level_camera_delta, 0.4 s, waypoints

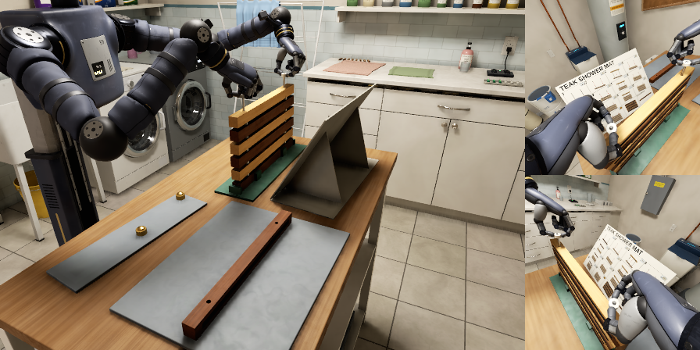R -55 279 999, -2 92 39, 100 -1 6, 7, tips 17 31 106, 18 61 108, 6 45 62, -10 43 56, -22 42 51. L 69 279 1245, -28 92 -27, -70 0 72, 8, tips 17 -30 106, 18 -61 108, 6 -45 65, -10 -42 57, -22 -42 52. Base. Camera 550, -1 46 89, 100 1 0

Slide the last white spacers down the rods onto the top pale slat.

R500535500500500500493t501506497i501491495m500499501r500500500l500500500 L500536500500500500497t501499499i501504498m500500500r500500500l501500499 B500500500
